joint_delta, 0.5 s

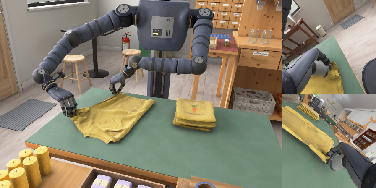R joints 52 56 -68 52 142 -64 -99, 570 -385 37, 14 31 -94, 39 86 34, 0, tips 14 45 122, 23 56 125, 3 58 125, -13 52 122, -27 53 109. L joints 55 -3 -92 92 60 -54 0, 292 -222 29, -9 1 -100, 8 100 0, 0, tips 16 -47 120, 16 -59 126, 4 -55 124, -12 -52 122, -27 -54 110. Torso joints 697. Base. Camera 1471 15 583, -90 -8 -43, -11 99 3

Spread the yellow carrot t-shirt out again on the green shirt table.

R555504435557377552614501t505527484i497483493m501490495r500501500l500500500 L497499498495498504498500t503477487i503522491m501508496r500500500l500499500 B500500500
